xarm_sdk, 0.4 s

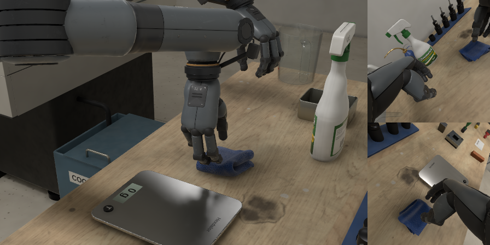R 576 -275 69, 34 25 -91, -55 -73 -40, 38, tips 16 19 124, 26 74 125, 6 75 124, -13 40 66. L 721 -66 136, -3 2 -100, -57 82 3, 30, tips 17 -23 124, 26 -70 125, 6 -70 125, -15 -70 121. Camera 323 -1056 536, 21 87 -45, 97 -24 -1
right.set_servo_cartesian([575.5, -274.6, 68.9, -156.0, -6.5, -40.0])
right.set_gripper_position(341)
right.move_thumb(16.4, 19.5, 123.5)
right.move_index(26.0, 74.2, 124.5)
right.move_middle(5.6, 74.7, 124.4)
right.move_ring(-13.1, 39.9, 66.4)
left.set_servo_cartesian([721.4, -65.8, 136.3, 178.3, -0.9, -145.2])
left.set_gripper_position(264)
left.move_thumb(16.8, -23.5, 123.7)
left.move_index(25.6, -69.9, 124.6)
left.move_middle(5.6, -69.7, 124.7)
left.move_ring(-14.6, -69.8, 120.8)

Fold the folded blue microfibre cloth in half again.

right.set_servo_cartesian([587.2, -259.0, 84.5, -164.6, -0.7, -37.1])
right.set_gripper_position(372)
right.move_thumb(16.4, 17.9, 123.5)
right.move_index(25.9, 74.9, 124.5)
right.move_middle(5.6, 75.5, 124.3)
right.move_ring(-13.3, 39.8, 66.4)
left.set_servo_cartesian([721.3, -65.8, 136.4, 178.3, -0.9, -145.2])
left.move_thumb(16.8, -24.0, 123.5)
left.move_index(25.5, -70.0, 124.6)
left.move_middle(5.6, -69.8, 124.7)
left.move_ring(-14.3, -69.9, 120.8)
